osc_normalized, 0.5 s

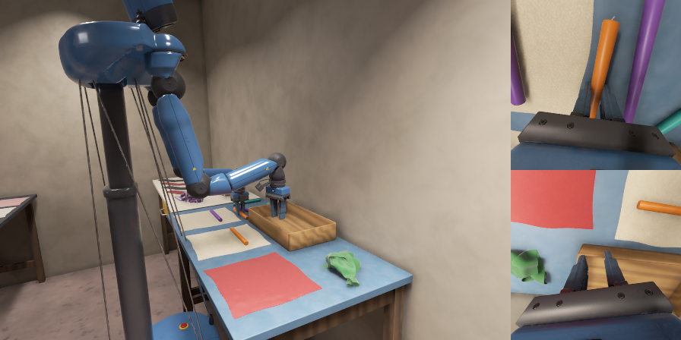R 470 -230 151, 0 0 -100, -35 94 0, 32. L 466 267 17, 0 0 -100, 100 6 0, 20. Base. Camera -22 -1254 541, 36 92 -17, 93 -37 -4

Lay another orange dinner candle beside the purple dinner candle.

[0.000, 0.000, 0.000, 0.000, 0.000, 0.000, 0.31, -0.130, 0.023, 0.212, 0.000, 0.000, 0.000, 0.65, 0.000, 0.000, 0.000]
